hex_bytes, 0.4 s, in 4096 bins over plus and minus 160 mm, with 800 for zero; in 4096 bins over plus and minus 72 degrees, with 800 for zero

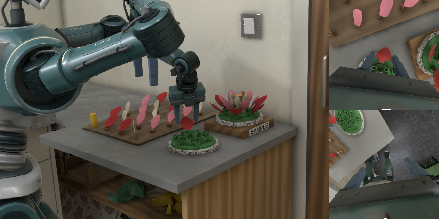R -69 324 1418, 0 100 0, 36 0 -93, 110. L 40 539 1714, -4 95 32, 98 -2 20, 50. Base. Camera 1472, -2 28 96, 100 6 0

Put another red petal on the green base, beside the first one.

800800800800800800000BF97F37C37AD7EB90A8B8800800800
